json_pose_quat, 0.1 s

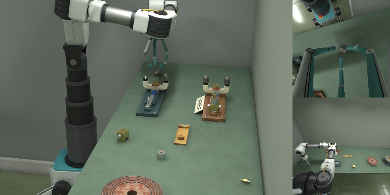R 381 93 56, 0 0 -100, 77 63 -1, 41, tips 0 -27 199, 23 14 200, -23 14 200. Base. Camera 481 -2004 795, -6 91 -40, 100 7 -1
{"arm": {"position": [0.381, 0.093, 0.056], "rotation": [0.000, -0.429, -0.903, 0.003], "gripper": 0.041, "thumb": [0.000, -0.027, 0.199], "index": [0.023, 0.014, 0.200], "middle": [-0.023, 0.014, 0.200]}, "base": [0.000, 0.000, 0.000]}

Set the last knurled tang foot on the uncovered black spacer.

{"arm": {"position": [0.381, 0.093, 0.053], "rotation": [0.001, -0.427, -0.904, 0.002], "middle": [-0.024, 0.014, 0.200]}}
